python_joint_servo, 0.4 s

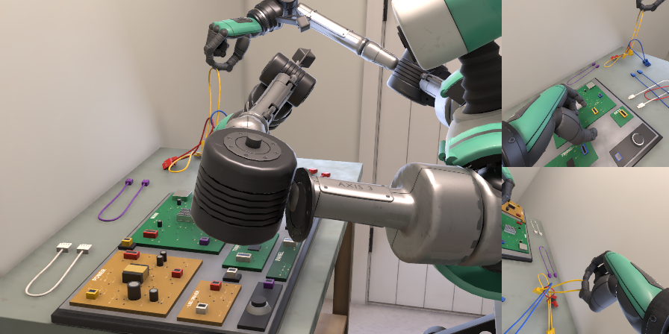R joints 105 68 -59 60 127 -74 -63, 645 -437 210, 39 28 -88, 53 71 46, 0, tips 18 41 107, 20 54 108, 6 45 63, -10 43 56, -22 42 50. L joints 120 29 -84 118 69 -71 91, 479 -93 124, -6 -37 -93, -98 20 -1, 32, tips 15 -14 125, 15 -79 126, 6 -44 75, -10 -41 66, -22 -39 60. Torso joints 107. Base. Camera 177 1005 514, 25 -91 -32, -97 -26 0
right.servo_j([1.841, 1.193, -1.027, 1.048, 2.214, -1.294, -1.091])
right.gripper.move(0.000)
right.move_thumb(0.018, 0.041, 0.107)
right.move_index(0.020, 0.054, 0.108)
right.move_middle(0.006, 0.045, 0.063)
right.move_ring(-0.010, 0.043, 0.056)
right.move_little(-0.022, 0.042, 0.050)
left.servo_j([2.088, 0.511, -1.459, 2.067, 1.202, -1.231, 1.583])
left.gripper.move(0.032)
left.move_thumb(0.015, -0.014, 0.125)
left.move_index(0.015, -0.079, 0.126)
left.move_middle(0.006, -0.044, 0.075)
left.move_ring(-0.010, -0.041, 0.066)
left.move_little(-0.022, -0.039, 0.060)
torso.move(0.107)
base.move(0.000, 0.000, 0.000)

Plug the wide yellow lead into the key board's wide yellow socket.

right.servo_j([1.841, 1.194, -1.028, 1.050, 2.212, -1.292, -1.089])
right.move_thumb(0.019, 0.050, 0.102)
right.move_index(0.021, 0.047, 0.104)
right.move_ring(-0.010, 0.044, 0.056)
right.move_little(-0.021, 0.041, 0.051)
left.move_little(-0.021, -0.039, 0.059)
